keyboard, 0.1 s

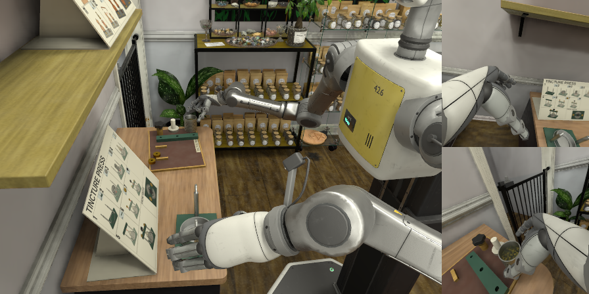R -112 752 1389, -63 67 -39, -53 0 85, 55, tips 11 2 134, 16 100 135, 7 47 80, -11 43 72. L -10 436 384, -26 74 62, 92 0 39, 104, tips 9 10 133, 25 -112 135, 6 -113 135, -11 -113 131. Base. Camera 1600, 1 56 83, 100 -2 0

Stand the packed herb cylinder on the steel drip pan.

R> a3 f4 s2 x3 thumb 0 12 0 index 0 -10 1 middle 0 -1 -2 ring 1 0 -2
